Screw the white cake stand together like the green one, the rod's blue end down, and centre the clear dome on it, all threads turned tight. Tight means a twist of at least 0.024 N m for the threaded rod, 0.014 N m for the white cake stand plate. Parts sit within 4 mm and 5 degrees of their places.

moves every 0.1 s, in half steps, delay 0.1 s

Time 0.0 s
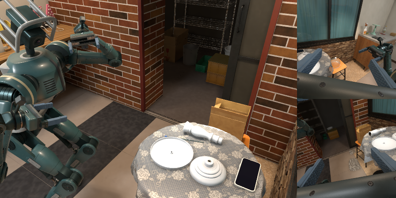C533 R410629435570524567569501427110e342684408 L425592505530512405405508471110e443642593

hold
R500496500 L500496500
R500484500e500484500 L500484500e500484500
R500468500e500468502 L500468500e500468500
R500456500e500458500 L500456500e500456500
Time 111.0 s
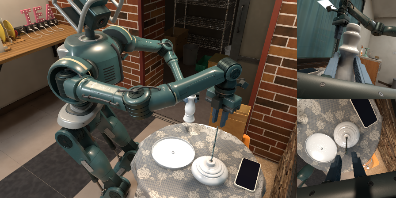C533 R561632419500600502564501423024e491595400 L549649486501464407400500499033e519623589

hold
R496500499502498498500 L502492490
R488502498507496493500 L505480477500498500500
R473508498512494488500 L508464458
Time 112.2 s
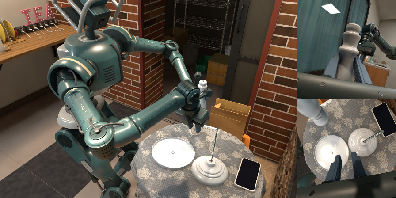C533 R539646427527590533576501435024e459615372 L555625456508462408400501491033e528620572

R437558552522490483500 L512448429498490500500
R439556552522492485500 L511448426500490500500
R443556549522492487500 L513450423502490500500
R445556549520492485500 L513452423502490500500e506500434
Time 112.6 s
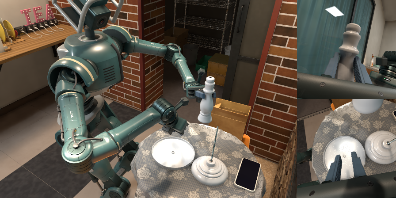C533 R526658438535580548580501440024e444622368 L557613440514462409401500484033e530621559

R445556549520494485500 L513456425500488502500e504498431
R444556547520494487500 L513458427500488502500e500500429
R444558547520496487500 L514460431502490500500e496500432
R444560545522496487500 L512470446
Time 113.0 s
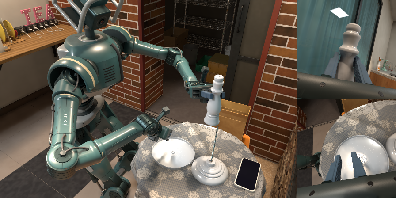C533 R514671448541568561583501444024e432626368 L560603424522463410403500477033e530620544

R448556542520496487500 L509482464500496500500
R460542530515498490500 L508492485500496500500
R474528518511498492500 L503498495
R489514508
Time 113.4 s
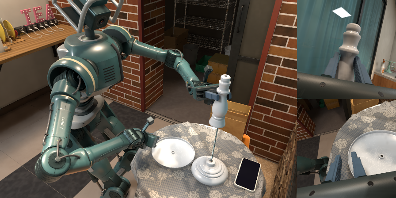C533 R504682456545556570584500446024e426630369 L562600417524463410403500474033e529620538

hold
hold
hold
L503506504
L505514505
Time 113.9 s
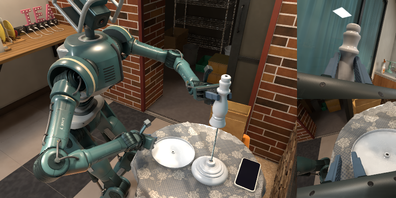C533 R503683456545555571584500446024e426630369 L562600417524463410403500474033e529620539

L507524505
L507530503
L504538501
L500538500
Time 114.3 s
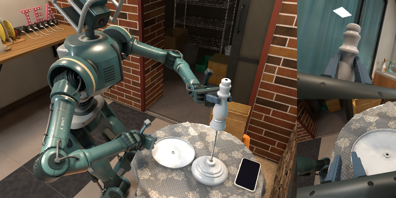C533 R503683456545555571584500446024e426630369 L563606418524463410403500474033e529621539

L498540500
L500542500
R507508503 L500552500
R513516506 L500564500
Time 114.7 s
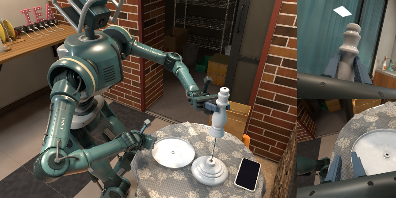C533 R503683456545555571584500446024e427631369 L563615418524463410403500474033e528625537

R515520508 L500574500
R515518506 L500578500
R509510503 L498580500
R504504501 L498582500502500500500
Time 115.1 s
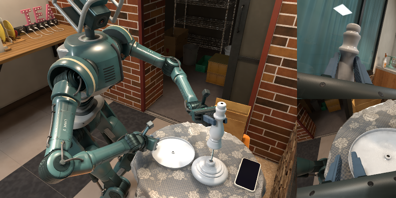C533 R506687458545555571584500446024e429634371 L563632418524463410403500474033e524631534

L500580498
L500576500
L500560500
L500542500
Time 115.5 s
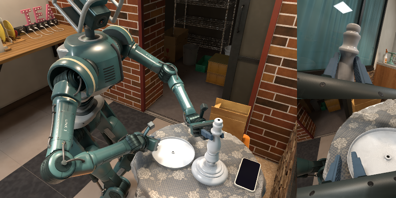C533 R507688458545555571584500446024e430634371 L563649418524464410403501474033e520637528

L500520498
L500506500
hold
L500500500
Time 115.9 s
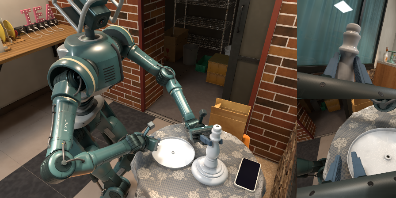C533 R507687458545555571584500446024e430634371 L563653418524464410403501474033e518638526

hold
L500504500
L500508500
L500510500
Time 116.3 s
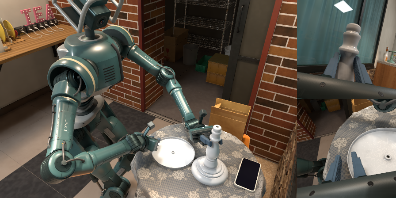C533 R507688458545555571584500446024e430634371 L563654418524464410403501474033e518639525

L500510500
L500512500
L500500500
hold
